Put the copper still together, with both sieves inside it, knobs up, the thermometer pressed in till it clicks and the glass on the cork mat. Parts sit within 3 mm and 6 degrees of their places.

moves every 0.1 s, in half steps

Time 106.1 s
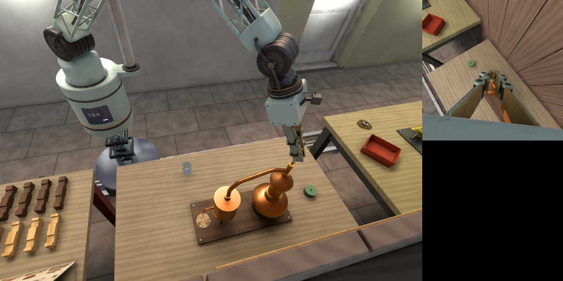C550 R579639353541588476450500413012e457503423

R498512500
R498512500
R500512500
R500512500
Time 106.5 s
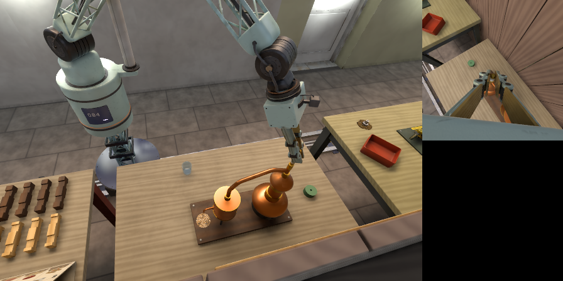C550 R579641353541588476450500413012e457504423

R500512500
hold
hold
R500500500
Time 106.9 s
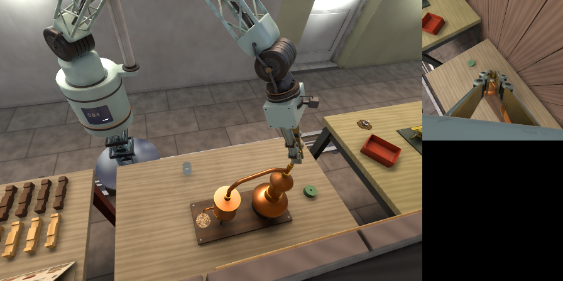C550 R579642353542588476450500413012e457504423

R500500500500500500500
hold
hold
R502500500500500500522
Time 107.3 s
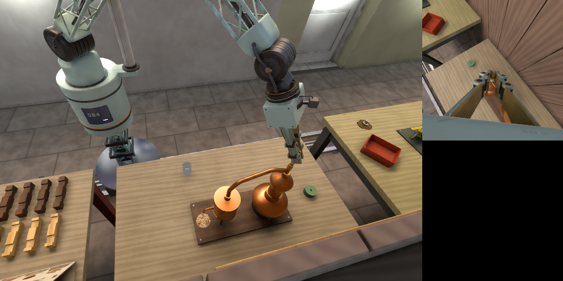C550 R579642353542588476450500413012e457504423

hold
hold
hold
hold
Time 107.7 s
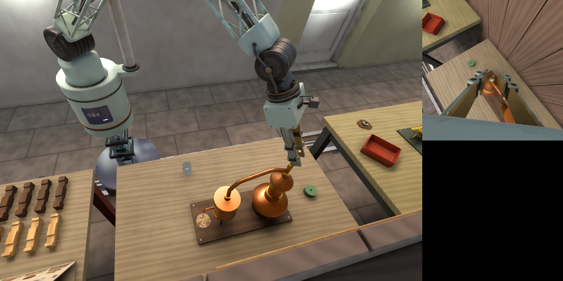C550 R579642353542588476450500413034e457504423

hold
R496500502
R484500507500500502500
R469500518
R449498529
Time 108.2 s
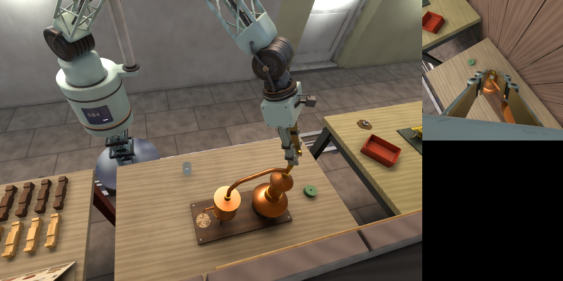C550 R576642355541588476450500413034e456502424

R432502538500500502540
R416514545502500502540
R410534547502502504540
R406550545502502504540
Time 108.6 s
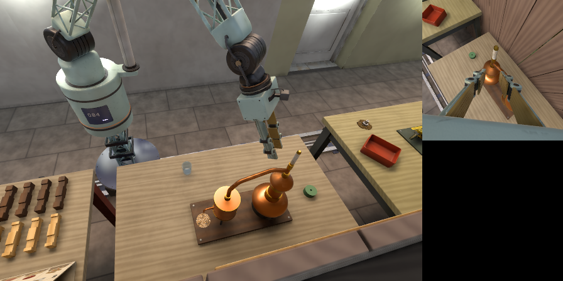C550 R562644363542588476450500413043e447493428

R410556545504500506530
R412562543504500506500
R416564541
R416568541504502506500
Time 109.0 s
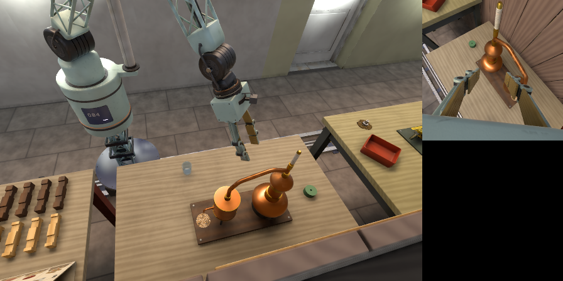C550 R541657373541588476450500414080e444490430

R422568536
R432562534504500506500
R440554529502500506500
R437556527502502506500
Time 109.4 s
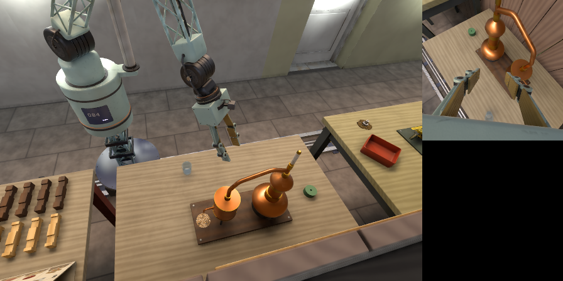C550 R526670381539589477449500414080e445491428

R430568532502502506500
R424574536502500506500
R422576534504500506500
R424576534504502506500
